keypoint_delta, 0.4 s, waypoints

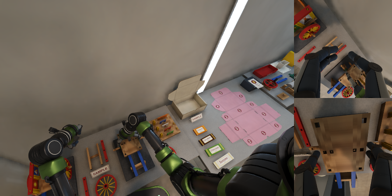R -115 844 323, -1 100 1, 90 0 44, 119, tips 0 -69 146, 12 67 148, -12 67 148. L -364 672 277, -19 94 30, 34 -22 91, 26, tips 0 22 145, 12 -20 146, -12 -21 146. Base. Head -10 51. Camera 1793, 0 78 62, 100 0 0

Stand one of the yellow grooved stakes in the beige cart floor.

R532472469519499566429473580t500519499i500482499m500483499 L500500500499501495502499504t500500500i500500500m500501500 B500500500
